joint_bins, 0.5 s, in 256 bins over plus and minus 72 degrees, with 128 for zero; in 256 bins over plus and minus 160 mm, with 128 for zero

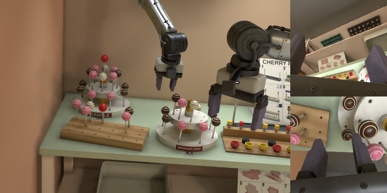R joints -2 69 -69 122 23 -67 22, 125 -370 214, -10 -17 -98, -73 68 -5, 40. L joints 49 18 -58 79 49 -96 48, 561 100 366, 0 0 -100, 0 -100 0, 94. Torso joints 746. Base. Camera 1417 456 724, -77 -54 -34, -60 80 8

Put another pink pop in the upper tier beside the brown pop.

139 127 139 99 164 143 118 109 128 128 128 128 128 128 128 255 128 128 128 128
